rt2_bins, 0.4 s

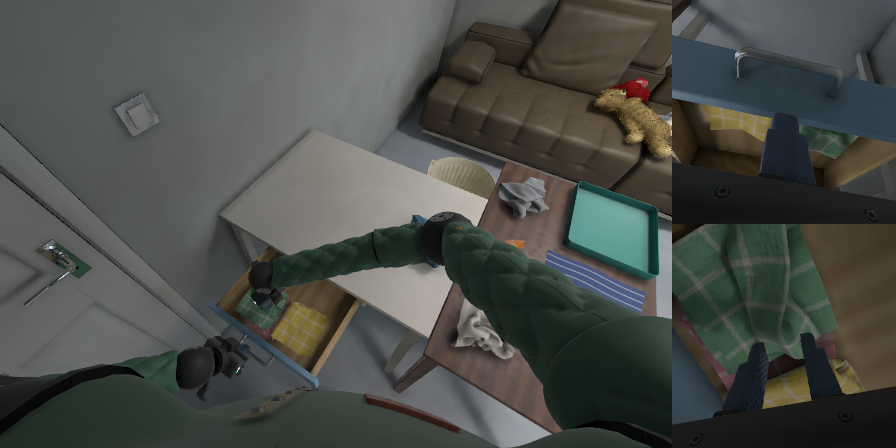R 499 262 719, 6 5 -100, 80 -60 2, 30. L 322 298 780, 42 -21 -88, 45 89 0, 0. Base. Head 6 53. Camera 133 15 1688, 59 6 -80, 10 -100 0

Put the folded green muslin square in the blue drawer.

0 128 128 126 128 129 129 184 128 128 128 128 128 128 255 128 128 128 128 128
